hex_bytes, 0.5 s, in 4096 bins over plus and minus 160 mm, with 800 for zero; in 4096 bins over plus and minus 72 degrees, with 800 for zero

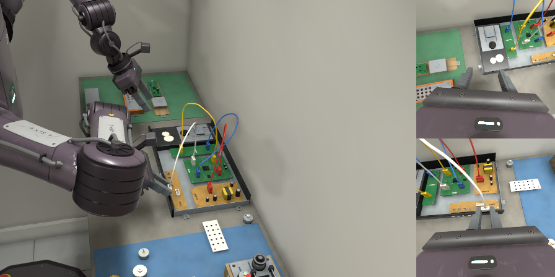R -54 714 758, 65 73 20, 27 2 -96, 19. L -132 653 1058, 53 85 1, 2 0 -100, 60. Base. Camera 774, 4 59 81, 100 -7 0

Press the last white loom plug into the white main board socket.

861736945800800800FFC7FF7FD800800800800752800800800
